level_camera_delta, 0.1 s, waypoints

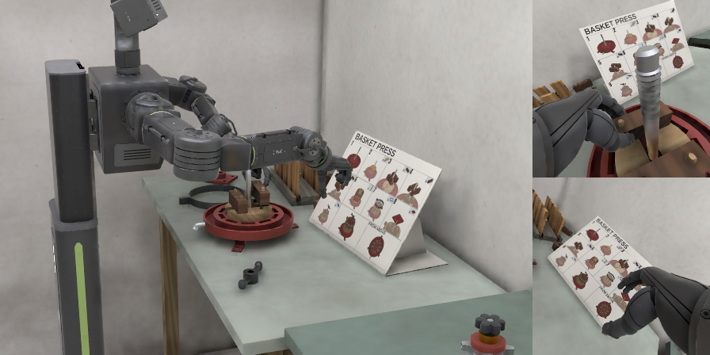R 170 619 1848, 13 96 24, 72 -26 65, 59, tips 12 4 105, 20 75 105, 6 75 106, -9 34 55, -18 33 50. L -20 720 2158, 13 90 -41, -95 0 -31, 23, tips 13 -21 104, 20 -56 106, 5 -57 105, -8 -35 47, -18 -35 42. Base. Camera 847, 0 31 95, 100 -1 0

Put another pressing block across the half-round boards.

R499500500499499501501t500500500i500500500m500500500r500500499l500500500 L498504499496498498485t503476492i498513496m500510496r500501501l500500500 B500500500
